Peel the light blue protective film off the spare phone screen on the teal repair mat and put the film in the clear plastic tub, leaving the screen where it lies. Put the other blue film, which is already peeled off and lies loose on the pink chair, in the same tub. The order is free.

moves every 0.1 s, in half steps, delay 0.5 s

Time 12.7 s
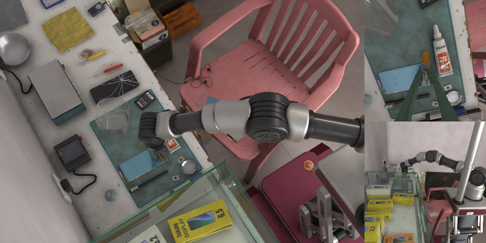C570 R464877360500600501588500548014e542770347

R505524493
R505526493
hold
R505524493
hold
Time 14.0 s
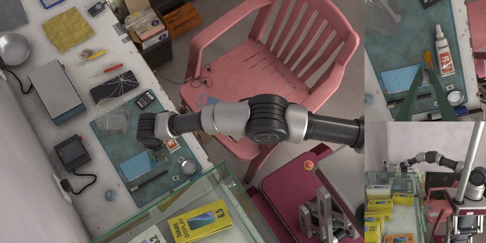C570 R463877359500600501588500548014e542772346

hold
R508526491
hold
R507526493
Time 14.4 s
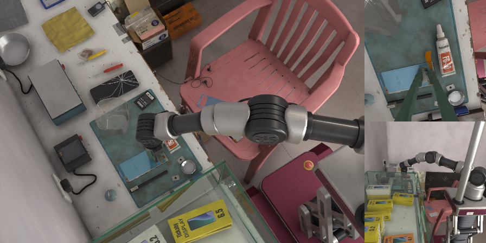C570 R463877359500600501588500548014e541772346

R507526493
R508526491
hold
R508526491
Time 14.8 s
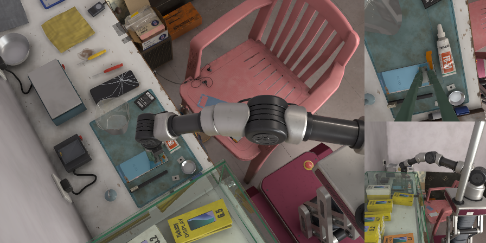C570 R462877359500600501588500548014e541773346

hold
hold
R508526491
hold
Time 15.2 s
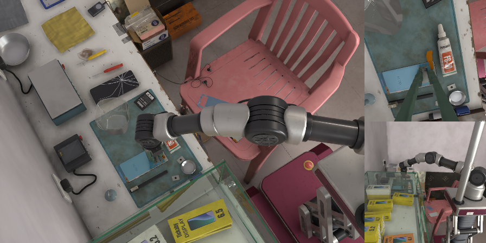C570 R462877359500600501588500548014e541773346

R508526491
hold
R506526491
hold
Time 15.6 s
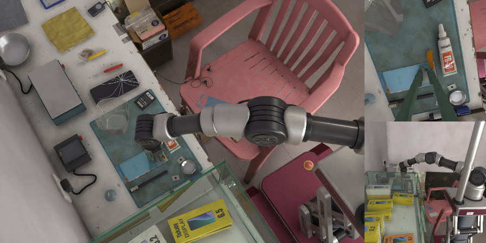C570 R462877358500600501588500548014e541774345

R506524491
hold
R506526491
hold
R506524489
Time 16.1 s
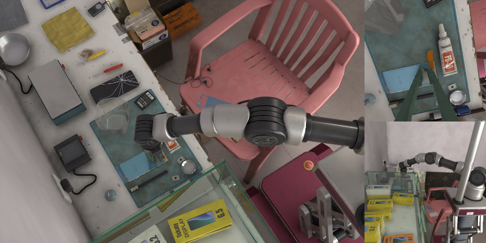C570 R462877358500600501588500548014e541774345

R504526489
hold
R504526489498500500500
hold
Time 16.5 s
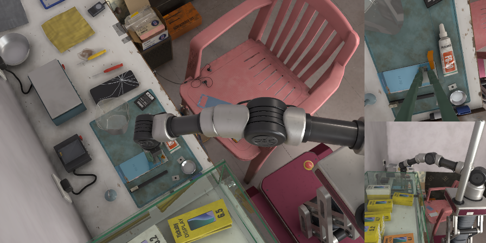C570 R461877358500600501588500548014e541775345

R504524489
hold
R504524489
hold
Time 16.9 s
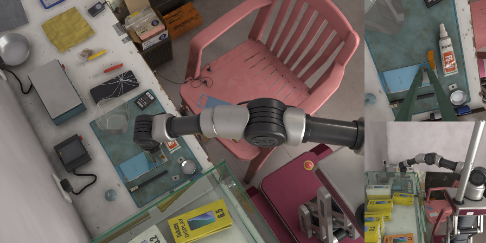C570 R461877358500600501588499548014e541776345

R504526489
hold
R504524489
hold
